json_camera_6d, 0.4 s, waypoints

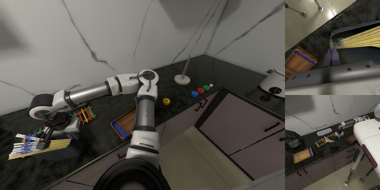R -324 202 458, -4 74 68, -98 11 -18, 2. Base. Head -14 43. Camera 1479, 0 -73 -68
{"arm": {"position": [-0.324, 0.202, 0.458], "rotation": [0.205, 0.669, -0.715, -0.978, 0.107, -0.180], "gripper": 0.002}, "base": [0.000, 0.000, 0.000], "head": [-0.239, 0.749]}

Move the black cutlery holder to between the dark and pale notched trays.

{"arm": {"position": [-0.327, 0.236, 0.485], "rotation": [0.231, 0.660, -0.715, -0.972, 0.116, -0.206], "gripper": 0.000}, "base": [0.000, 0.000, 0.000], "head": [-0.239, 0.749]}
